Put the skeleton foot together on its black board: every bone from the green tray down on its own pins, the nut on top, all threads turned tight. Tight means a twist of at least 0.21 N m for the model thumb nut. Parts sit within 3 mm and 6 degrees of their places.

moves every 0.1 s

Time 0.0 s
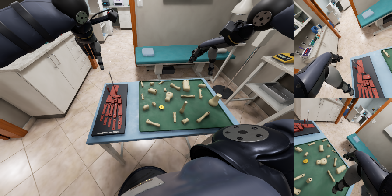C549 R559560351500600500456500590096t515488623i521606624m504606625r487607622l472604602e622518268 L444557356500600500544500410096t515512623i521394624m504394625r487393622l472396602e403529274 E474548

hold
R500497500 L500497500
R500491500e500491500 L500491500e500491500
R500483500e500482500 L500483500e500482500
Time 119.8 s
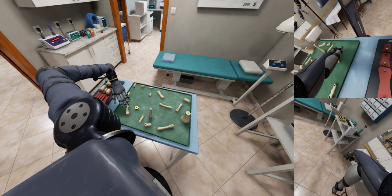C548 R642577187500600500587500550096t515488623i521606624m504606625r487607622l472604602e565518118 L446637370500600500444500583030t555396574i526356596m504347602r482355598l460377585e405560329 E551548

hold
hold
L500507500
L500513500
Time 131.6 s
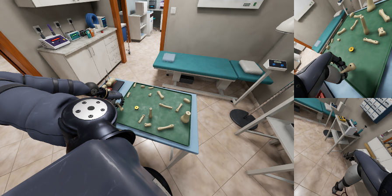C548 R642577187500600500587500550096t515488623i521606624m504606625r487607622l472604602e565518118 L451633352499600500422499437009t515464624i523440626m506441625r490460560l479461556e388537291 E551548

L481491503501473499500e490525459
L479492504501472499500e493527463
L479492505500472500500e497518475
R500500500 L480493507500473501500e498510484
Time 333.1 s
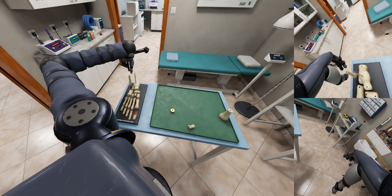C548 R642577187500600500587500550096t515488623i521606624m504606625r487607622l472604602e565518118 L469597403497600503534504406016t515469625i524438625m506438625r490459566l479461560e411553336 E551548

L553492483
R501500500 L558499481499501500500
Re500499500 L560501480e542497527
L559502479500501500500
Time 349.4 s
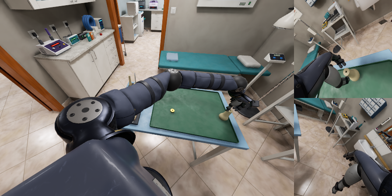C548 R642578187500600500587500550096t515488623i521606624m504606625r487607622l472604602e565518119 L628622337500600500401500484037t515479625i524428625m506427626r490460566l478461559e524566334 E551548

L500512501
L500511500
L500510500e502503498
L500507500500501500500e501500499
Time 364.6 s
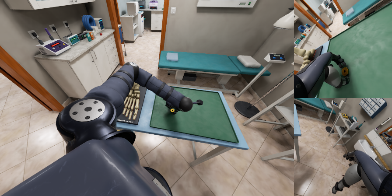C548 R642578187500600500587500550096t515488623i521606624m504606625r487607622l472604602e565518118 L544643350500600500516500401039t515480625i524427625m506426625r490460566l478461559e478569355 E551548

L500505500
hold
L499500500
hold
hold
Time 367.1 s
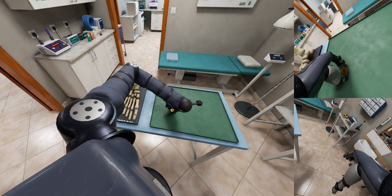C548 R642578187500600500587500550096t515488623i521606624m504606625r487607622l472604602e565518118 L544644350500600500516500401022t515470624i524434625m506435625r490459559l479461556e478570355 E551548

Ll501501501
hold
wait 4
L500494500
L500489500
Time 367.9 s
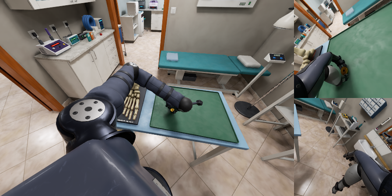C548 R642578187500600500587500550096t515488623i521606624m504606625r487607622l472604602e565518118 L544642350500600500516500401022t515470624i524434625m506435625r490459559l480462556e478570355 E551548

L499486501
L497485502
L492485506e490489503
L486485511e482487504
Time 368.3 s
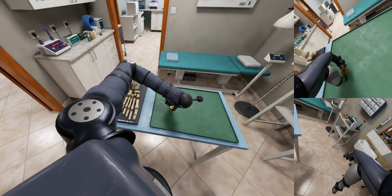C548 R642578187500600500587500550096t515488623i521606624m504606625r487607622l472604602e565518118 L541636352500600500516500401022t515470624i524434625m506435625r490459559l480462556e475566356 E551548

L478483517e471486504
L471479523500500501500
L464475528
L459472531
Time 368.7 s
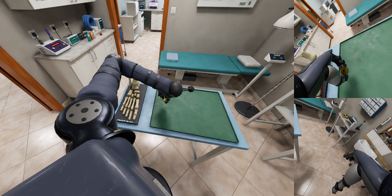C548 R642578187500600500587500550096t515488623i521606624m504606625r487607622l472604602e565518118 L528627362499600500516500401022t515470624i524434625m506435625r490459559l480462556e460560357 E551548

L456470533501500500500
L456470533
L457469534501500501500
L457469534
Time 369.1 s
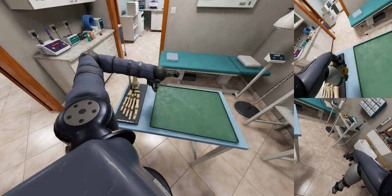C548 R642577187500600500587500550096t515488623i521606624m504606625r487607622l472604602e565518118 L512615375499600501516501401022t515470624i524434625m506435625r490459559l480462556e436555352 E551548

L457470534
L456470534
L456470534501500501500
L457470533
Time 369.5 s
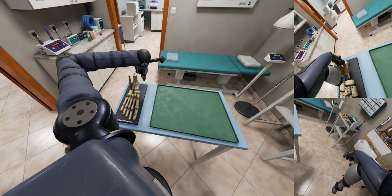C548 R642577187500600500587500550096t515488623i521606624m504606625r487607622l472604602e565518118 L493602389498600501516502401022t515470624i524434625m506435625r490459559l480462556e419553342 E551548

L458471532
L462475529501500500500
L473491520e489503490
L486507511e494504495
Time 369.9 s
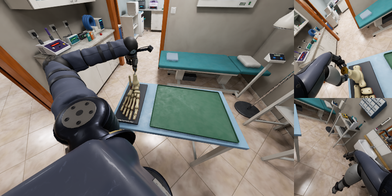C548 R642577187500600500587500550096t515488623i521606624m504606625r487607622l472604602e565518118 L477593401498600502516503401022t515470624i524434625m506434625r490459559l480462556e411553336 E551548

Re500497501 L495510505e498503498
hold
hold
hold
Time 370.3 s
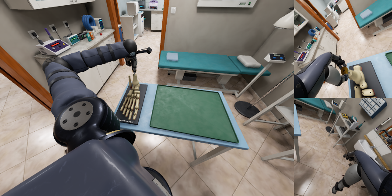C548 R642578187500600500587500550096t515488623i521606624m504606625r487607622l472604602e565518119 L476596402498600502516503401022t515470624i524434625m506434625r490459559l480462556e411554335 E551548

L500501499
L500503499
L500504499
L500504499
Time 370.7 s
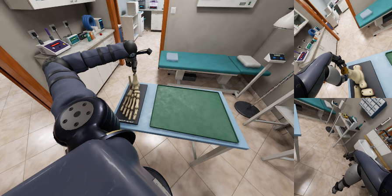C548 R642577187500600500587500550096t515488623i521606624m504606625r487607622l472604602e565518119 L476597402498600503516503401022t515470624i524434625m506434625r490459559l480462556e410554335 E551548

L500504500
L500503500
L500503500
L500503500
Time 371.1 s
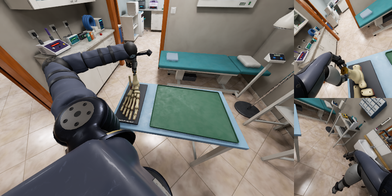C548 R642577187500600500587500550096t515488623i521606624m504606625r487607622l472604602e565518119 L476599402498600503516503401021t515470624i524434625m506434625r490459559l480462556e410554335 E551548

L500503500
L500502500
hold
hold
L500500499
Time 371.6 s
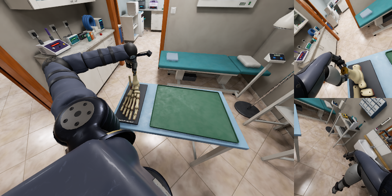C548 R642577187500600500587500550096t515488623i521606624m504606625r487607622l472604602e565518119 L476599402498600503516503401022t515470624i524434625m506434625r490459559l480462556e410554335 E551548

hold
L500500500
L500501500499500499500
L500502501497500498500
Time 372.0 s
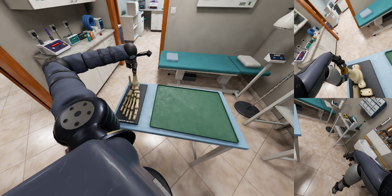C548 R642577187500600500587500550096t515488623i521606624m504606625r487607622l472604602e565518119 L476600402499600501516502401021t515470624i524434625m506434625r490459559l480462556e410554335 E551548

L499503501498500498500
L500503500
L500503500
L500501500
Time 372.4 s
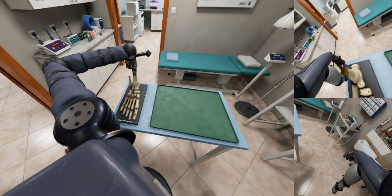C548 R642577187500600500587500550096t515488623i521606624m504606625r487607622l472604602e565518119 L476601402500600500516500401021t515470624i524434625m506434625r490459559l480462556e410554335 E551548

hold
R500500500
hold
L500500500
L500499500499503500500
L500499500499521500500
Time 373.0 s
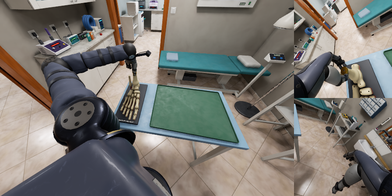C548 R642578187500600500587500550096t515488623i521606624m504606625r487607622l472604602e565518119 L476601402500600500514500401021t515470624i524434625m506434625r490459559l480462556e410554335 E551548

L499500500500540500500
L499499499500546499500
L500499500500545499500e489504487
L500500500500544499500
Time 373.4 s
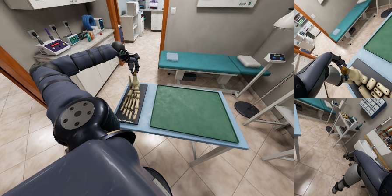C548 R642577187500600500587500550096t515488623i521606624m504606625r487607622l472604602e565518119 L476601402500600499447499415021t515470624i524434625m505434625r490459559l480462556e404555328 E551548

L499499500500543499500
L499499500500544500500
L500500501501545500500
L500500501500546500500
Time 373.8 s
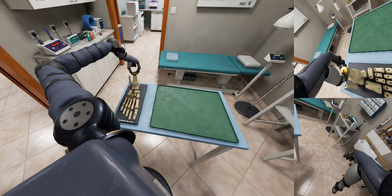C548 R642577187500600500587500550096t515488623i521606624m504606625r487607622l472604602e565518119 L475601403500600500407500464021t516470624i524434625m505435625r490459559l480462556e406555331 E551548

L500500500500549500500
L500500500500551500500
L500500501500551500500
L500499501500551500500
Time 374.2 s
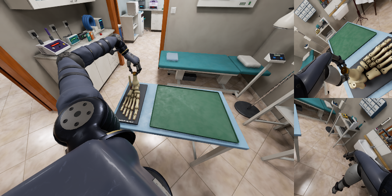C548 R642577187500600500587500550096t515488623i521606624m504606625r487607622l472604602e565518118 L475601403500600500407500537021t516470624i524433625m505435625r490459559l480462556e420553343 E551548

Re500500500 L500499500500551500500e551491529
L500500500500549500500
L500499500500541501500
L500499500500532501500
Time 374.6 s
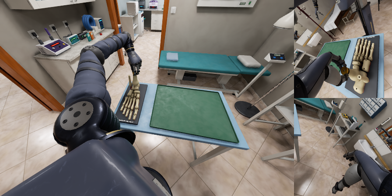C548 R642577187500600500587500550096t515488623i521606624m504606625r487607622l472604602e565518118 L475601403501600499449501586021t516470624i524433625m505435625r490459559l480462556e439550353 E551548

L500500500501528501500
L500500500501522501500e521493506
L501499500500512501500
R500500499
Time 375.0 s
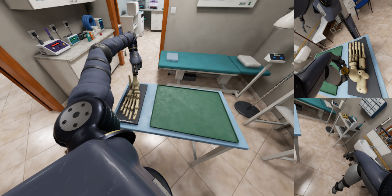C548 R642577187500600500587500550096t515488623i521606624m504606625r487607622l472604602e565518119 L476601403500600500472500596021t516470624i524433625m505435625r490459559l480462556e448549355 E551548

hold
hold
Lt500491498i499505499m500504499l500501501
L500500499t500499500i500501500m500501500l500500501
Lt500501500i500499500m500499500l500499500
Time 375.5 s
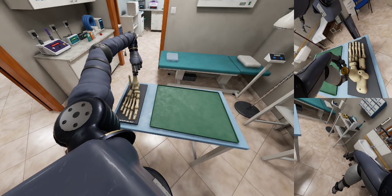C548 R642577187500600500587500550096t515488623i521606624m504606625r487607622l472604602e565518118 L476601403500600500472500596023t516471624i524433625m505435625r490459559l479463557e448549355 E551548

Lt500502500i500497500m500497500l500499500
Lt500502500i500496500m500496500
R500500501 Ll501500500
Li500500499m500499500
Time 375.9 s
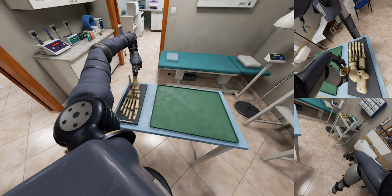C548 R642577187500600500587500550096t515488623i521606624m504606625r487607622l472604602e565518119 L476601403500600500472500596029t516474624i524429625m505431625r490459559l479462556e448549355 E551548

Lt499502500i500501500r500500502l501500501
L499500500500490500500r500500503
L499500500501468500500m501500500r500500504l500500501
L498500500500451500500i499500500l500500501
